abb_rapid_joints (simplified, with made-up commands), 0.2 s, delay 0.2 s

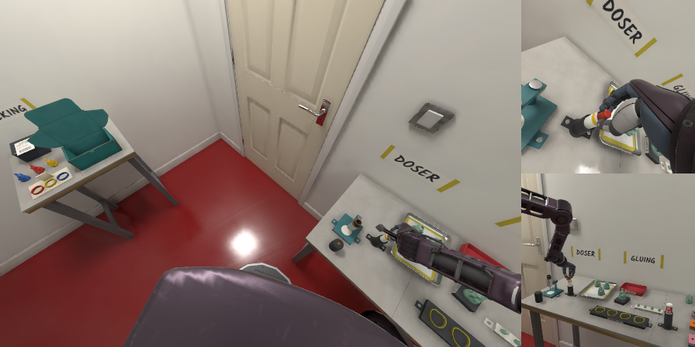R joints 56 66 -111 93 7 -48 119, 418 -399 116, 3 -4 -100, 82 -56 5, 14, tips 12 24 104, 21 49 105, 7 53 105, -8 36 47, -19 35 42. Torso joints 877. Base. Camera 118 17 785, 52 17 -84, 30 -95 0
MoveAbsJ [56.1,65.9,-111.2,93.4,7.4,-47.9,119.2], v10, fine, tool0;
g_MoveTo 14.0;
Set_thumb [11.5,24.3,104.4];
Set_index [20.7,48.9,105.2];
Set_middle [6.5,52.9,105.2];
Set_ring [-8.2,36.0,46.9];
Set_little [-18.6,35.3,42.3];
Set_torso [877.4];
Set_base [0.0,0.0,0.0];

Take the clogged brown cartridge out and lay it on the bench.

MoveAbsJ [54.8,70.4,-105.9,104.8,6.3,-52.7,129.4], v300, fine, tool0;
g_MoveTo 38.7;
Set_thumb [12.6,13.1,104.4];
Set_index [19.9,64.8,105.4];
Set_middle [5.7,64.8,105.3];
Set_ring [-8.2,34.4,53.0];
Set_little [-17.4,32.0,47.5];
Set_base [0.0,-0.1,0.0];
